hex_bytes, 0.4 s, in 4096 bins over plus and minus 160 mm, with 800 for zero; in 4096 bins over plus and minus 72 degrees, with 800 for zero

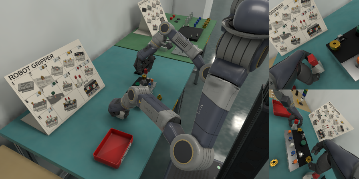R 55 569 897, 0 100 0, -96 0 -29, 32, tips 15 24 124, 24 70 126, 6 70 125, -10 40 66, -21 39 60. L -63 680 675, 7 99 14, 89 0 -45, 32, tips 15 -22 124, 24 -69 126, 6 -70 125, -10 -43 56, -22 -42 50. Base. Camera 701, 0 62 79, 100 -1 0

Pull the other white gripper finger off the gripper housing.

800800800800800800ABE8008008008008008008008008008008008008008008007FB80784C801810801A007E495885981173B827806758834800800800800800800800800800
